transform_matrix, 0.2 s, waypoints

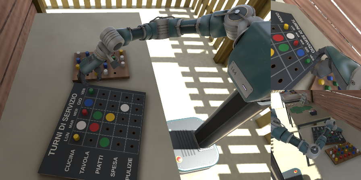R 638 -174 92, 1 1 -100, 98 17 1, 33, tips 15 23 124, 24 71 125, 7 71 125, -10 41 61, -21 40 55. Base. Camera 574 315 715, -16 -55 -82, -98 18 7
matrix: -0.174 0.985 0.005 0.638 0.985 0.174 0.005 -0.174 0.004 0.006 -1.000 0.092; gripper: 0.033; thumb: 0.015 0.023 0.124; index: 0.024 0.071 0.125; middle: 0.007 0.071 0.125; ring: -0.010 0.041 0.061; little: -0.021 0.040 0.055
base: 0.000 0.000 0.000

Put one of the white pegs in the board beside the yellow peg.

matrix: -0.097 0.995 0.005 0.616 0.995 0.097 0.006 -0.207 0.005 0.005 -1.000 0.098; gripper: 0.034; thumb: 0.015 0.022 0.124; index: 0.024 0.072 0.125; ring: -0.010 0.039 0.065; little: -0.021 0.040 0.057
